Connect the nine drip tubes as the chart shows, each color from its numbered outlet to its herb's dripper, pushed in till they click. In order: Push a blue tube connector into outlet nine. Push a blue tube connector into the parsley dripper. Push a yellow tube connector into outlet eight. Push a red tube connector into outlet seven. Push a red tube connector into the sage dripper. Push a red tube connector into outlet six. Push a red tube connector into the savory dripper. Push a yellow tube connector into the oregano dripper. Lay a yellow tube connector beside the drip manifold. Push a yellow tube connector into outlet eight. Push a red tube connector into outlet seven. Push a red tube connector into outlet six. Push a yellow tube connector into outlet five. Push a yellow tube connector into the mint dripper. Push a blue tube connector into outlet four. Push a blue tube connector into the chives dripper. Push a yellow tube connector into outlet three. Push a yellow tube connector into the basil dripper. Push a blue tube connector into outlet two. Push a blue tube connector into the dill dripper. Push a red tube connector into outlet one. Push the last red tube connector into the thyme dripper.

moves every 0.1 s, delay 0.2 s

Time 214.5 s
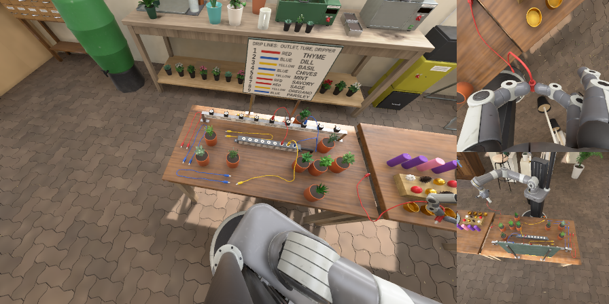C560 R697648268507599485560484422007t500483658i530594676m500513661r470595676e637600199 E535561

R488451518501503487500t500507496e491466503
R485452519501503487500t500509495m500485491e489466504
R483453519502503487500t500508495m500486492e488466504
R480454519502502487500m500488493r500499500e486467504
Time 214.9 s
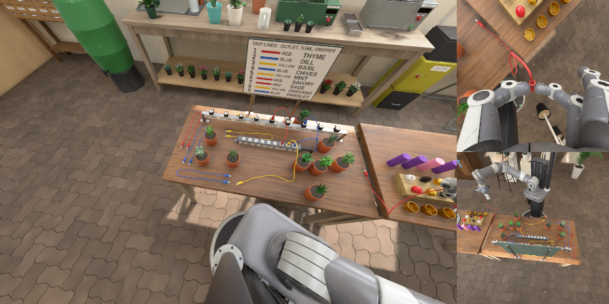C560 R693626276525596486552474419007t500483658i530594676m500513661r470595676e634585199 E535561

R478456519502502487500t500507496e485467505
R477457519502502487500e484468506
R478457519502502487500t500509495m500485491r500501500e483468507
R479459517502502487500t500510494m500483490e482470508
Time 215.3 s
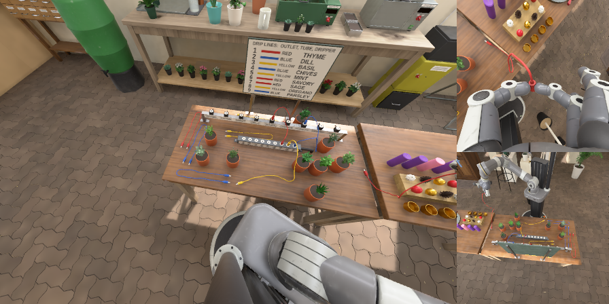C560 R683603286546588488542466416006t500483658i530594676m500513661r470593676e626567202 E535561

R482460515502503487500t500507496i500499500m500488493r500500501e482472509
R484461514502503488500r500499500e482473510
R484461515502502488500e482474510
R483462515503502488500i500501500e481476510
